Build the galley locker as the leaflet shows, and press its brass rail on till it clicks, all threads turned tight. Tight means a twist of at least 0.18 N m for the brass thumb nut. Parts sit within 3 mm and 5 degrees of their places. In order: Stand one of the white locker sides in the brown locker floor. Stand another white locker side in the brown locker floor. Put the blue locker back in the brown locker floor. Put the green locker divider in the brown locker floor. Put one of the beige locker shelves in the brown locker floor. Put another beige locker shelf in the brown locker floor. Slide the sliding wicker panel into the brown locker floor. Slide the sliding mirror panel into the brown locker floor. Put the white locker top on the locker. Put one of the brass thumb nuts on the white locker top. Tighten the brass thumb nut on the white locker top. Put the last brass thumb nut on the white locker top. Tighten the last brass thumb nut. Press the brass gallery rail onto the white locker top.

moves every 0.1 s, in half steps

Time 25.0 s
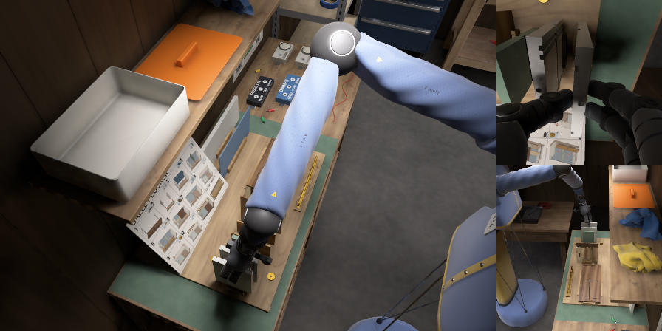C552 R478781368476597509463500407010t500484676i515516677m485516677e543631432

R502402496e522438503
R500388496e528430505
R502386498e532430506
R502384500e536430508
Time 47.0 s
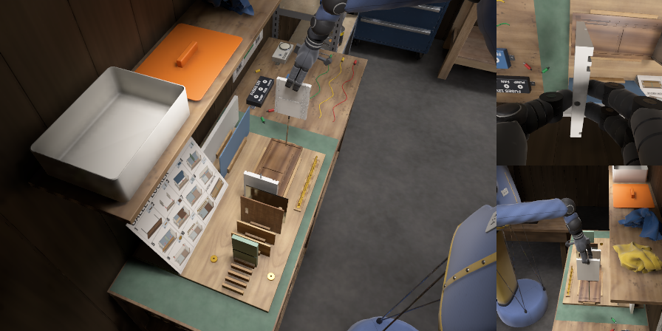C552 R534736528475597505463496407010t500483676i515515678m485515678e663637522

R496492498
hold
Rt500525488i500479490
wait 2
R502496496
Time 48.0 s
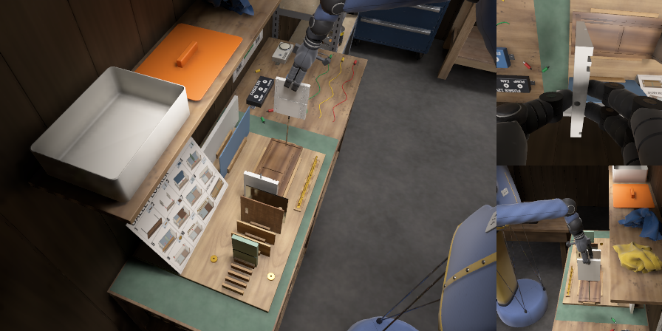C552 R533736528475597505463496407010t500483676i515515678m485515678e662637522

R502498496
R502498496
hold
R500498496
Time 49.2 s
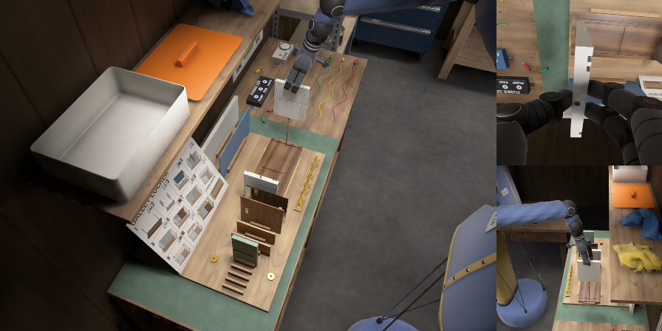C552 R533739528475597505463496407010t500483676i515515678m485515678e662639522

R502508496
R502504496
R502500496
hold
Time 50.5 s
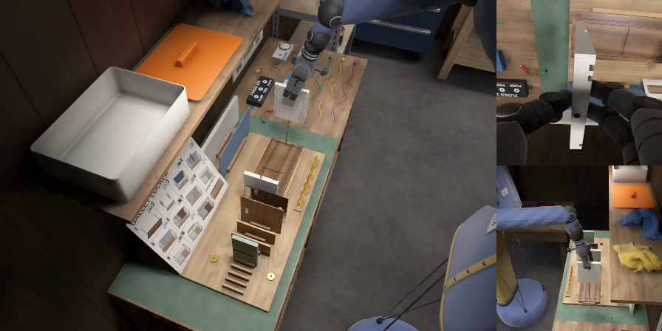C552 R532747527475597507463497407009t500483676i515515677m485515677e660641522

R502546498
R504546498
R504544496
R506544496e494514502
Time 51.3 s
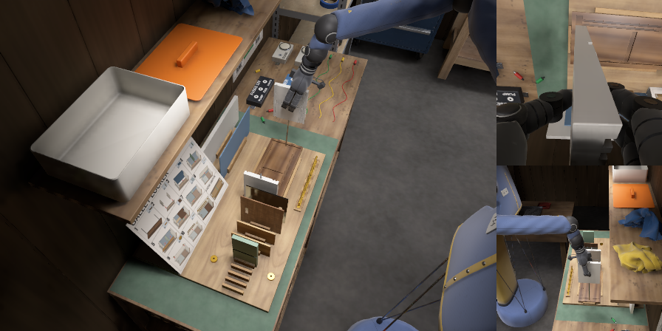C552 R532763527475597507463497407009t500483676i515515677m485514677e657646523

R506564498
R504570498
R502568498t500526487i500481492e490548505
R502550496e496546506
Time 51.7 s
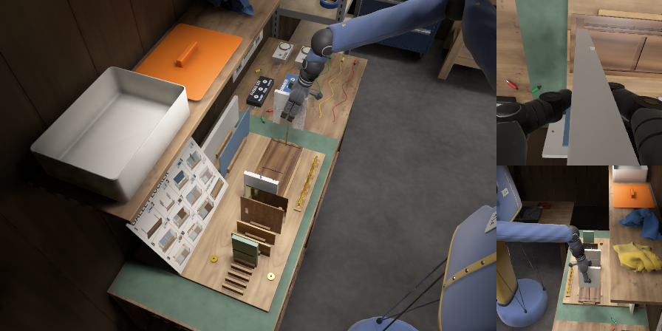C552 R532777527476597507463497407010t500483676i515515677m485515677e655653524

R504536496e498532504
R504524496
R504518496
R502508496
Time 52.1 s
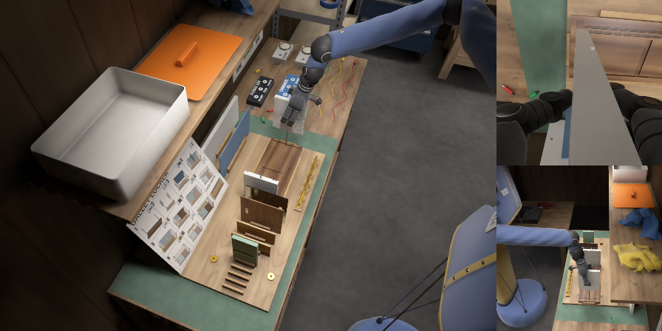C552 R533783527475597507463497407010t500483676i515515677m485515677e655657524

hold
hold
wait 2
R502498496
R502502496
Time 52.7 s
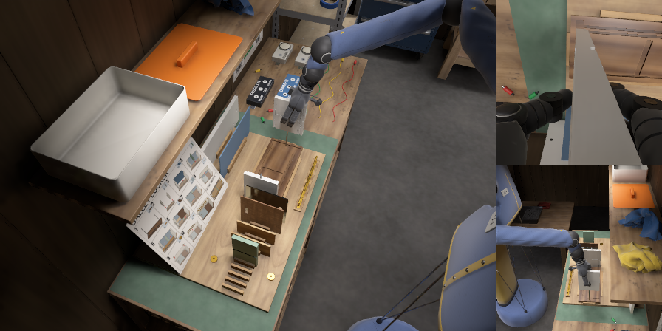C552 R533783527475597507463497407010t500483676i515515677m485515677e655658524

R502506498
R502508498
R502508496
R502508496
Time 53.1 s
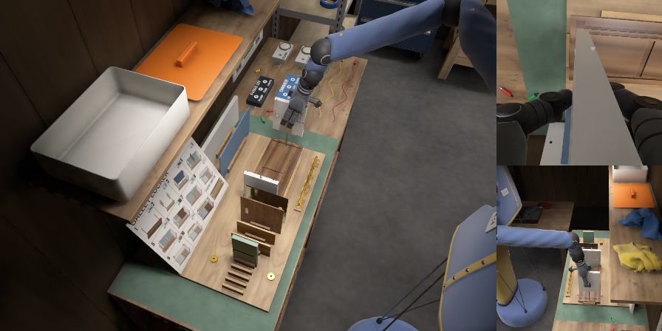C552 R533785527475597507463497407010t500483676i515515677m485515677e654659524

R502508498
R502508498
R502506496
R500506496
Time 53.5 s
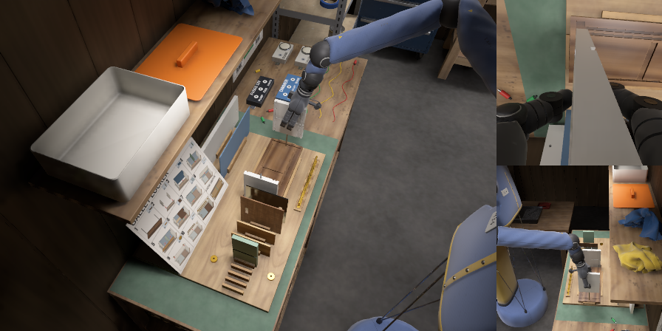C552 R533788527475597507463497407010t500483676i515515677m485515677e654660524

R500506498
R500508498
R502508496
R502508496
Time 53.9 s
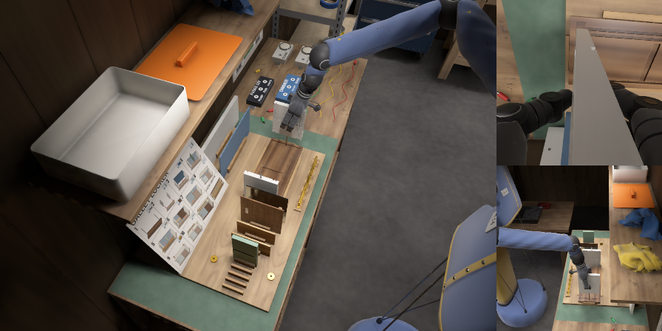C552 R533791527475597507463497407010t500483676i515515677m485515677e653661524

R502506498
R502506498
R500506496
R500506496
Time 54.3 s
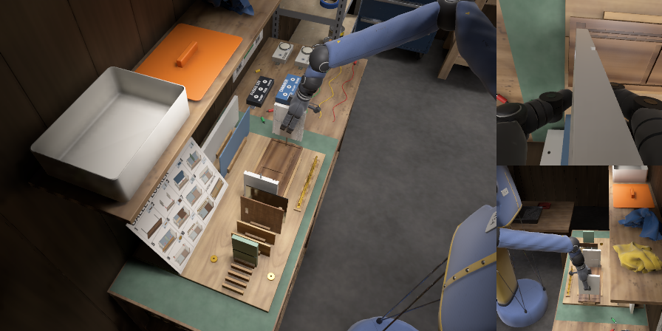C552 R533793527475597507463497407010t500483676i515515677m485515677e652662524

R500508496
R502508496e492504500
R502508496e492504500
R500506498e494506500
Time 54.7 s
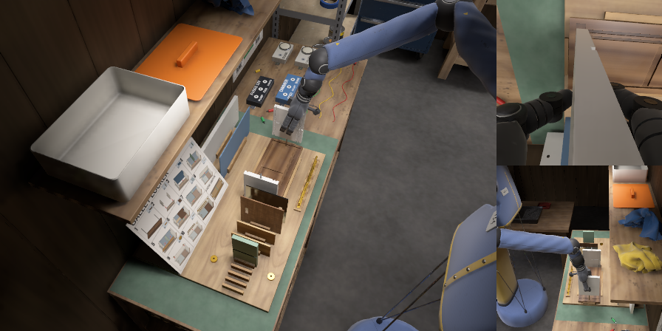C552 R533795527475597507463497407010t500483676i515515677m485515677e651663524

R502508498e492508498
R500506498
R502506496
R500502496
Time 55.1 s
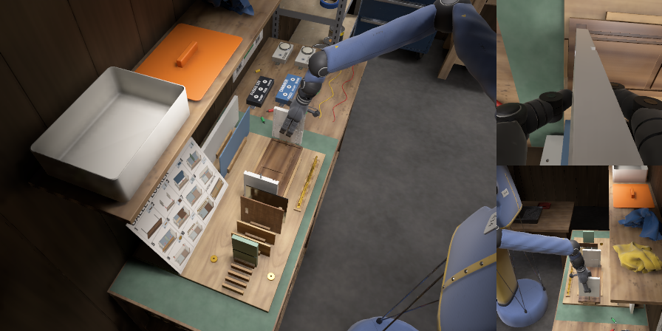C552 R533798527475597507463497407010t500483676i515515677m485515677e651664524

R502508496
R502508496
R502508498
R500506498
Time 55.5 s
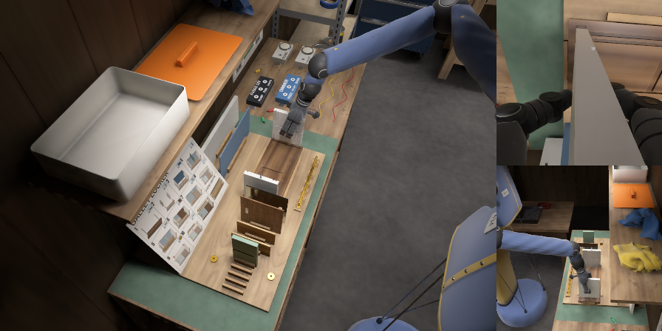C552 R533800527475597507463497407010t500483676i515515677m485515677e650665524

R500506498
R502506496
R502506496
R502506498
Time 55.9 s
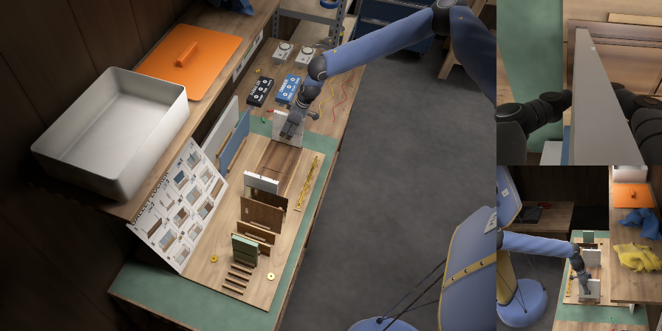C552 R533803527475597507463497407010t500483676i515515677m485515677e649666524

R500506498
R500506498i500480491
R502506496
R502504496
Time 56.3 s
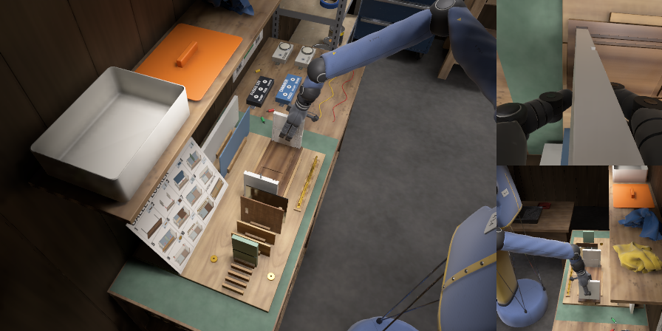C552 R533805527475597507463497407010t500483676i515515677m485515677e649667524

R502502496
R500500498
R502500498
R502500496
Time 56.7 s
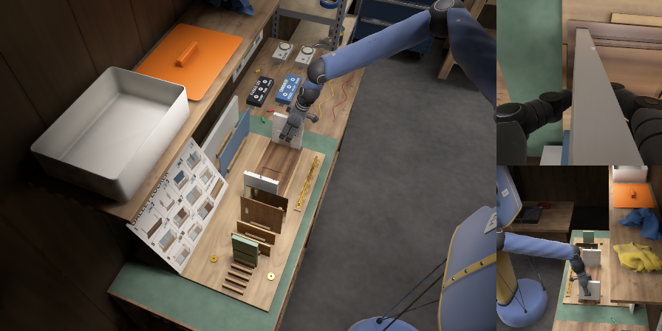C552 R533807527475597507463497407010t500483676i515515677m485515677e648668524

R502500496
R500500498
R500500498
R500500496
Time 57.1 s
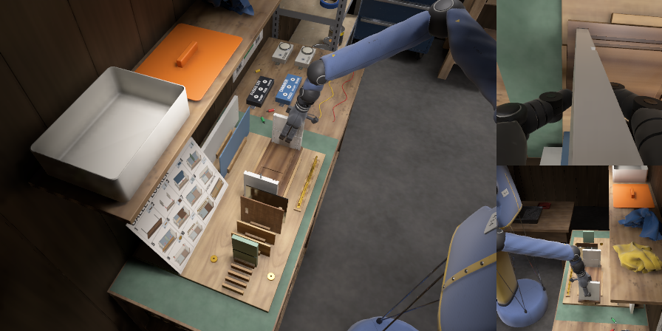C552 R533808527475597507463497407010t500483676i515515677m485515677e648669524

R502500496
R502502498
hold
R502496498
hold
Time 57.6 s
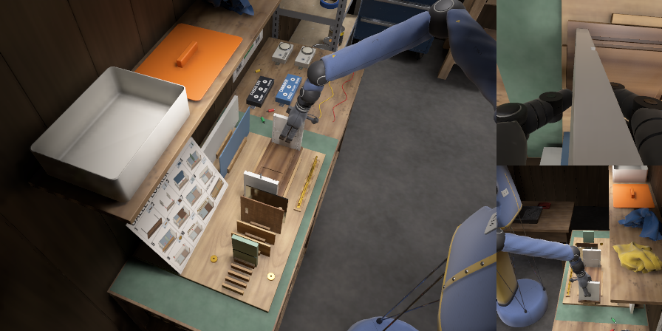C552 R533808527475597507463497407010t500483676i515515677m485515677e648669524

R500496496
hold
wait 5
R502496498498498500500
R502496498496498502500
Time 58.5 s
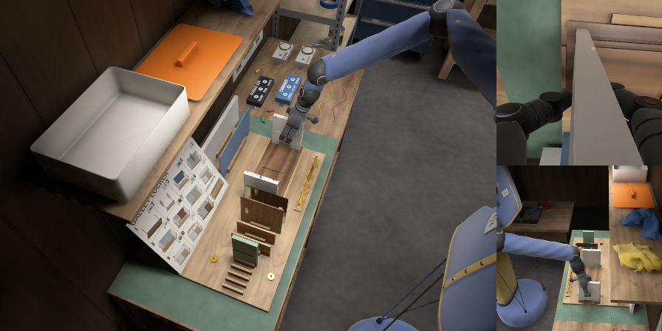C552 R533808527475597506464497407010t500483676i515515677m485515677e649669524

R502498500496500502500
R502498498496504502500
hold
R500496496502500500500
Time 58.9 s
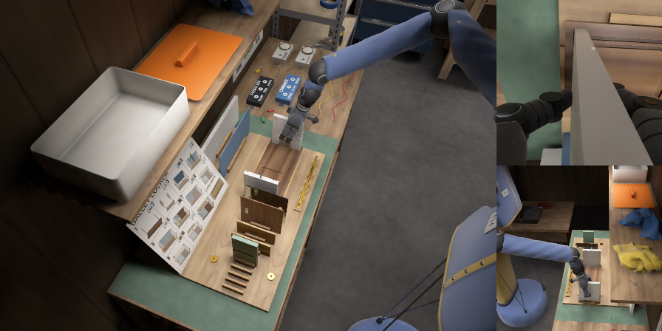C552 R533808527473596504462494408010t500483676i515515677m485515678e650670524

R500498496506498496500
R500498496510496495500
R500496496508498494500
R500496496506500496500
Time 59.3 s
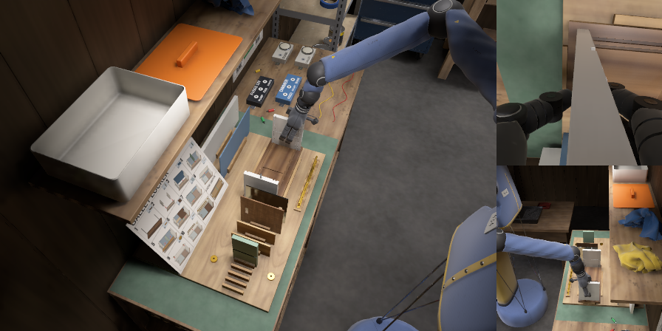C552 R533809527475597508464499407010t500483676i515515677m485515678e648669524

R500498496502502496500
R502498498498504498500
R502498498496502500500
R502498498496500502500
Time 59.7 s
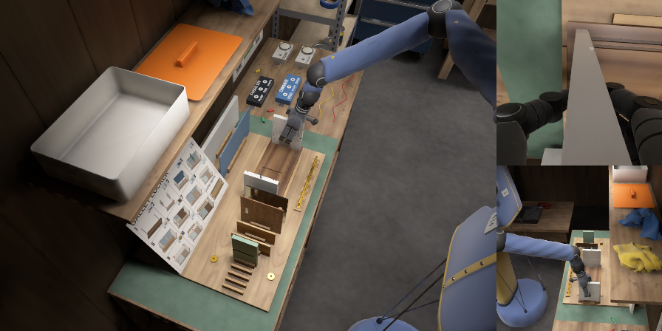C552 R533809527475597508463499407010t500483676i515515677m485515678e648669524

hold
hold
R500496498500498498500
hold
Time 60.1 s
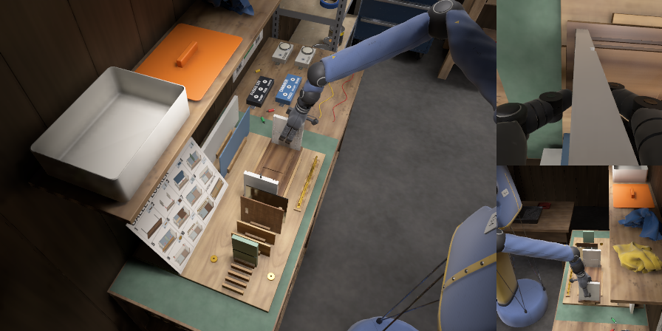C552 R533809527475596508463498407010t500483676i515515677m485515678e648670524

hold
Rt500521490i500483493m500483493
Rt500508497i500493498m500493498
Rt500499500i500501500m500501500
Rt500498500i500502500m500502500
Rt500498500i500503500m500503500
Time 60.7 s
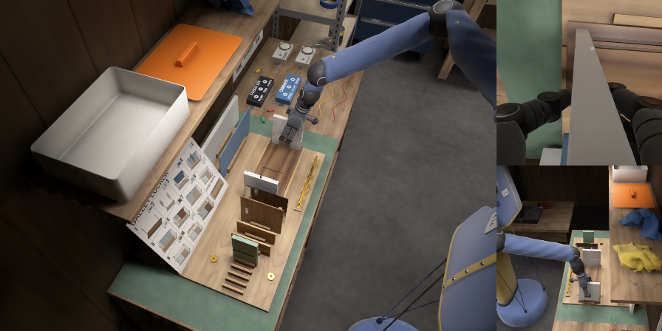C552 R533809527475596508464498407015t500480676i515517677m485517678e648670524

Rt500497500i500504500m500504500
Rt500495500i500505500m500506500
Rt500497500
Rt500498500
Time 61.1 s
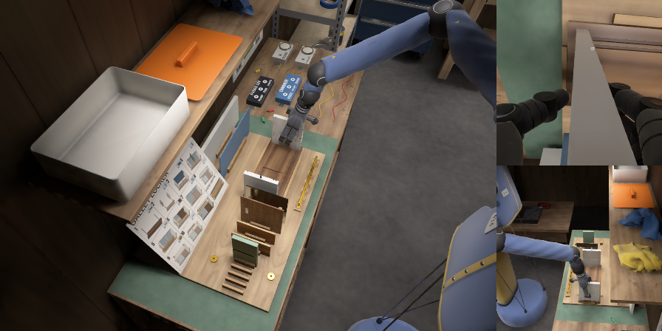C552 R533809527475596508464498407024t500476676i515522677m485523678e648670524

hold
Ri500501500
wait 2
R500474496t500501500m500499500
R500450498t500506498i500496499m500495498
R502428498t500502499i500499500m500498499
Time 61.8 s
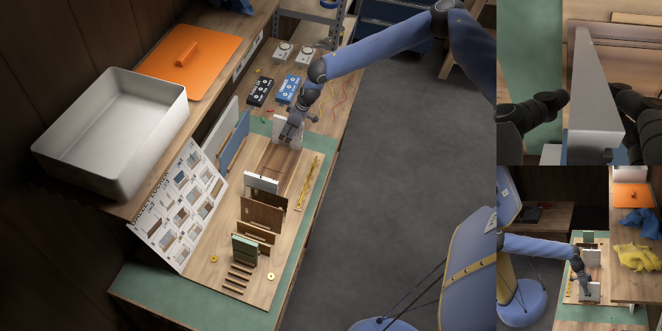C552 R532804527475596508464498407022t500477676i515522677m485522678e650668524

R502418498t500506498i500496499m500495499e514468501
R500412496t500500501i500501501m500501501e514468501
R498410496498502498500t500504499i500497499m500498499e510464499
R500408498496506498500t500496502i500501501m500502501e510468499
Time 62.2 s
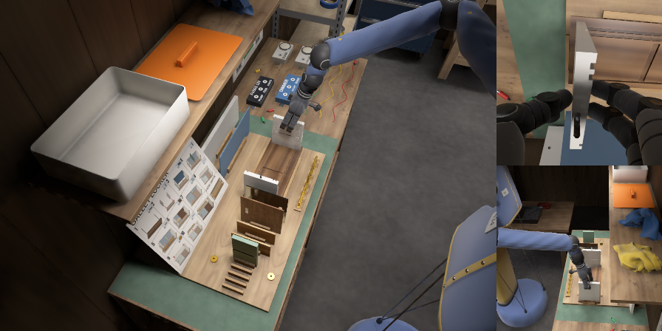C552 R533787527475596507463497407017t500480675i515521677m485519677e654661524

R500404500492508496500m500502501e508470498
R498406500490510496500e496466496
R496422498490512496500t500499500
R490444496488516495500
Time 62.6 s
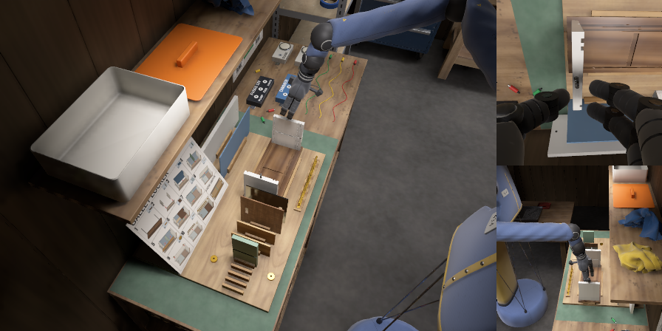C552 R532770528477597503457493410022t500477677i515521678m485521678e656654524

R484464495484520495500
R480488493480522495500
R476500491478526495500
R474504491476528495500
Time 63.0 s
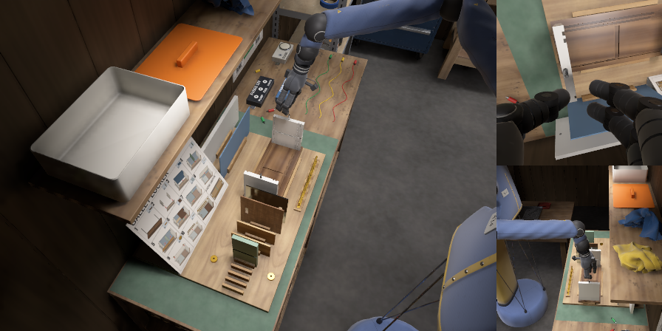C552 R528766527480598493442483420021t500477676i515521678m485521678e651654523

R474506491476528497500
R474504493476530497500
R474504491476528497500
R474504491474528497500e470518496
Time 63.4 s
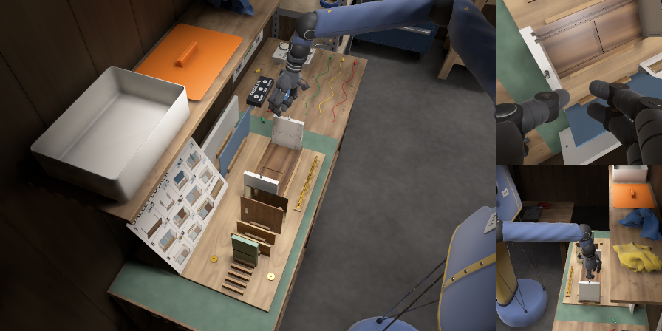C552 R522768525480596481427472438021t500477676i515521678m485521678e645658523

R476506491474528497500
R474504493476530497500
R474506491476530497500
R474504491476528497500
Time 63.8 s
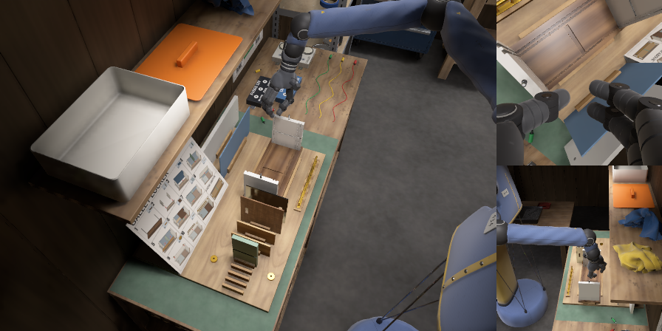C552 R517769524477592468415465461021t500477676i515521678m485521678e640662522

R476506491476528497500
R476504491476528499500
R476506491476530497500
R472506493474530495500
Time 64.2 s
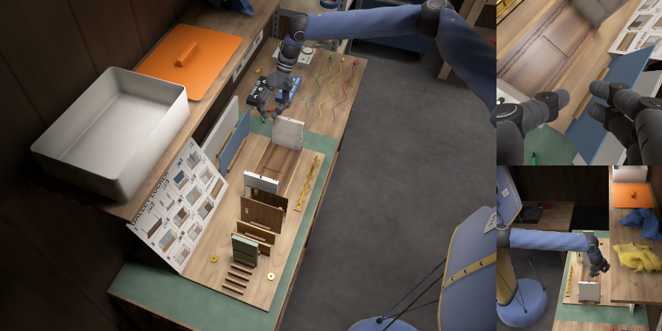C552 R511771522472586458408463486021t500477676i515521678m485521678e638668522

R464508492474528495500
R456510492476526491500
R450512493477526487500
R442512497477524485500
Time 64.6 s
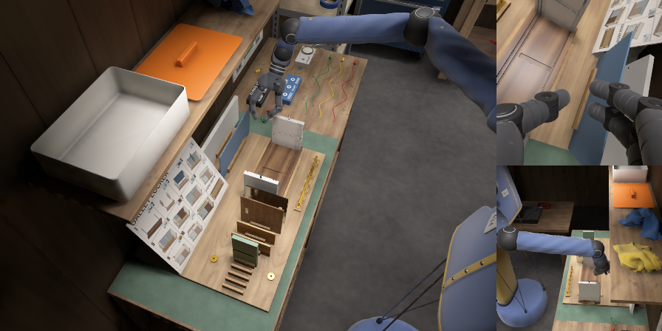C552 R502773521468580449405469511021t500477676i515521678m485521678e629675520

R440516499477522483500e384522458
R436514499477520481500e363516443
R436514499477518481500e352512426
R444514499481516481500e354516417
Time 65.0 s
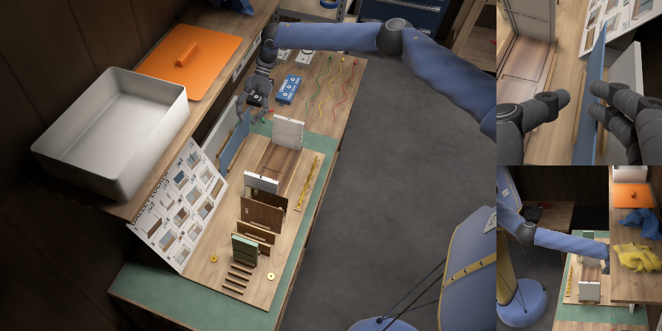C552 R489778522471574439405486529021t500477676i515521678m485521678e605678510

R452506500485514485500e364524413
R464506496489512489500
R476502495492508492500
R490500496
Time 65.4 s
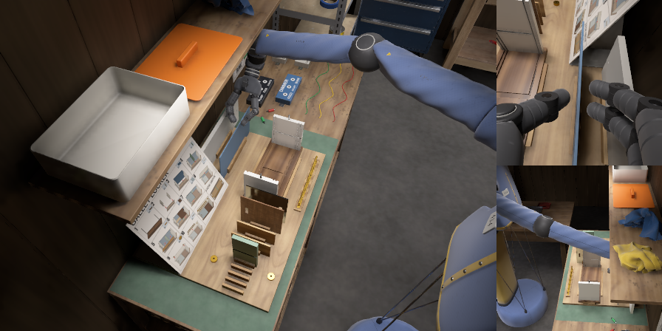C552 R480780523472570435407498538021t500477676i515521678m485521678e584682497

hold
hold
hold
R503506486500502500500
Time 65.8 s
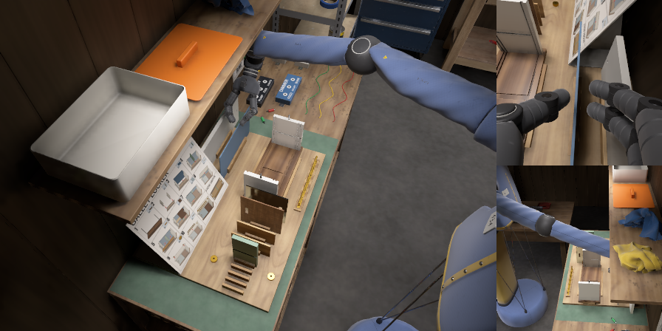C552 R480780523472570435407498538021t500477676i515521678m485521678e583682495

R499516480
R499528476
R499532474
R499532474
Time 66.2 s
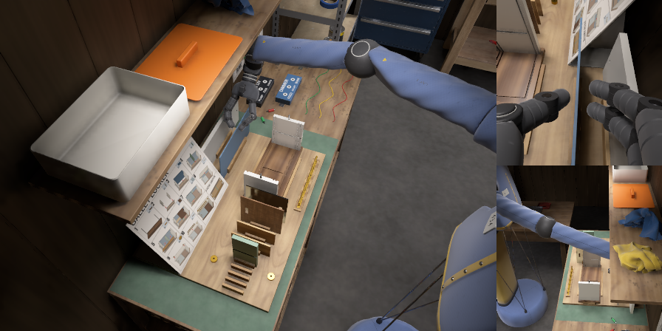C552 R478785520472570435408499538021t500477676i515521678m485521678e583686495

R499526476502502502500
R501520478
R505514484
R503504488
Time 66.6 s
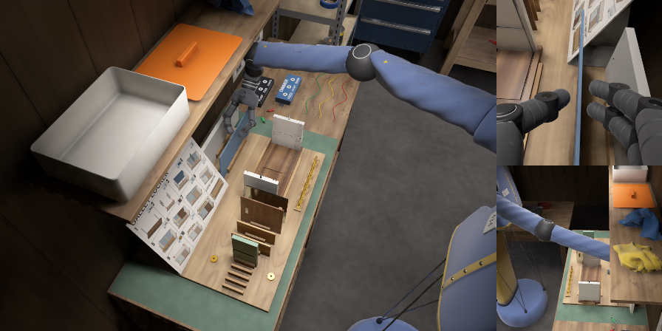C552 R478790516471570435408498539021t500477676i515521678m485521678e584689496

R502498492
hold
hold
Rt500504500i500496500m500496500
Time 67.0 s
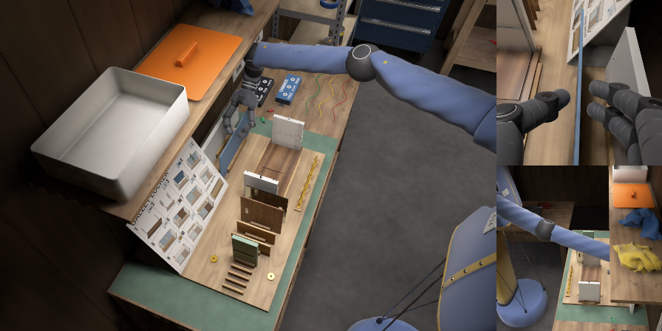C552 R477790516471571435408498539021t500477676i515521678m485521678e584690495

Rt500505500i500495500m500495500
Rt500505500i500495500m500495500
Rt500505500i500495500m500495500
Rt500505500i500495500m500495500
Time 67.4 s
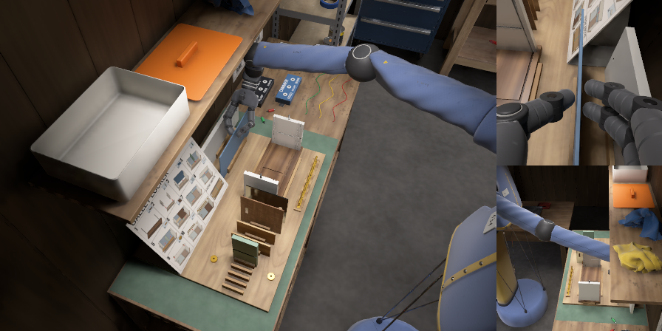C552 R478790516471571435408498539008t500484676i515515678m485515678e584690495

Rt500505500i500495500m500495500
Rt500505500i500495500m500495500
Rt500505500i500495500m500495500
Rt500501500i500499500m500499500
Rt500510495i500492496m500492496
Rt500520489i500485492m500485492
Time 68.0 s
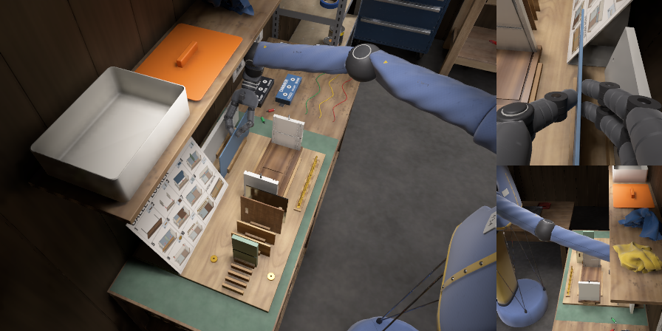C552 R478790516471571435408498539000t500488677i515511678m485511678e584689495

Rt500526484i500479489m500479489
Rt500525486i500480490m500480490
Rt500525486
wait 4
R508496490
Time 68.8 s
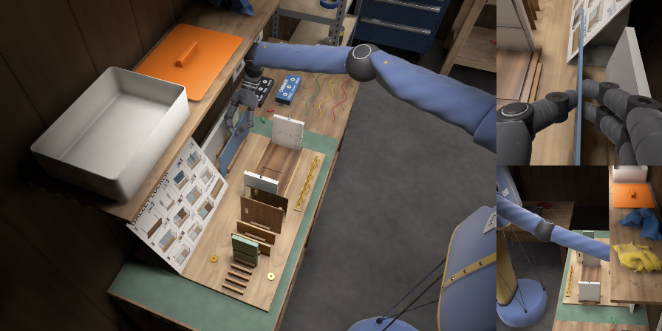C552 R477790516471571435408498539000t500490676i515510677m485510677e584690496

hold
hold
hold
R504474492
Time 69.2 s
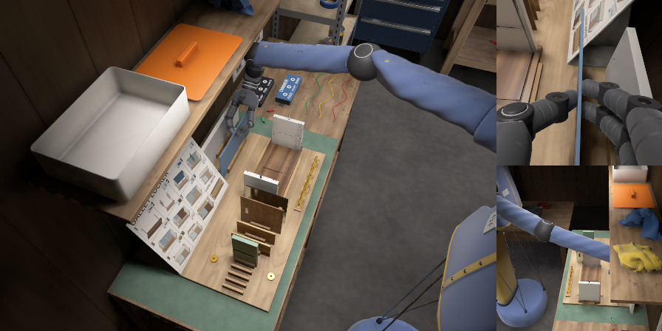C552 R478790516471571435408497539000t500490676i515510677m485510677e585689496

R506452494
R512438493
R519444487500500500500
R529460475500502502500
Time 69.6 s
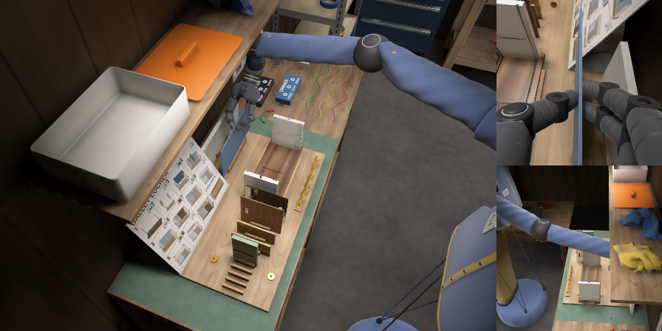C552 R479780516471571436408497539000t500490676i515510677m485510677e592684502

R538474466502502506500
R546482460502504508500
R552478453501504510500e616544552
R557472447501506510500e624544544
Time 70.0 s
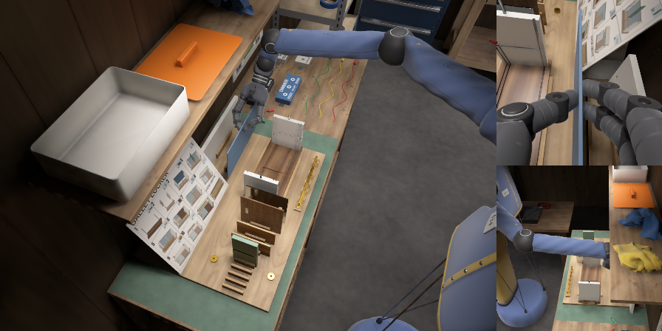C552 R487776508466571438409492541000t500490676i515510677m485510677e617689514

R557454449503504512500e618524538
R554432455501504510500e603502529
R546412466500502508500e575484522
R533398478500500506500
